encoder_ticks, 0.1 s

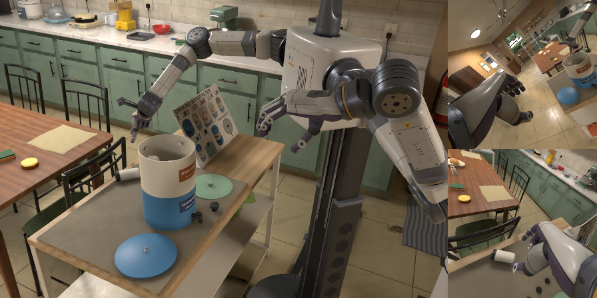R joints 84 47 -118 82 51 -77 154, 608 -431 1037, 31 -4 -95, -10 -99 0, 38, tips 15 10 124, 15 83 125, 7 44 74, -10 40 66, -22 39 59. L joints -2 69 52 108 114 -89 -24, 394 428 1434, 30 -28 -91, -66 63 -41, 50, tips 15 -14 125, 21 -79 125, 4 -79 125, -13 -80 121, -27 -82 110. Torso joints 925. Base. Camera 718 1021 1776, -29 -82 -49, -95 31 3
3005,2578,703,2976,2630,1174,3799,38,15,10,124,15,83,125,7,44,74,-10,40,66,-22,39,59,2027,2832,2640,3280,3349,1037,1776,50,15,-14,125,21,-79,125,4,-79,125,-13,-80,121,-27,-82,110,925,0,0,2048

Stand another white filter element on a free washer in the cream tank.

2889,2607,733,2951,2478,1286,3856,38,14,11,124,15,83,125,7,44,74,-10,40,65,-21,39,59,2028,2833,2640,3280,3349,1037,1777,50,15,-14,125,21,-79,125,4,-79,125,-13,-80,122,-27,-82,110,924,0,0,2048
